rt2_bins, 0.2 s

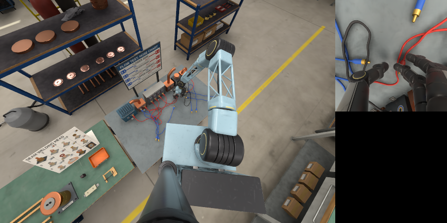R 679 134 42, 1 1 -100, -1 100 0, 12, tips 0 -19 176, 30 46 178, 0 16 178, -30 47 179. Base. Head 5 68. Camera -3 209 1182, 38 4 -92, 10 -100 0

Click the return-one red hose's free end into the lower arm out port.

0 124 133 129 128 128 119 235 128 128 128 128 128 128 128 128 128 128 128 128 128 128 128 128 128
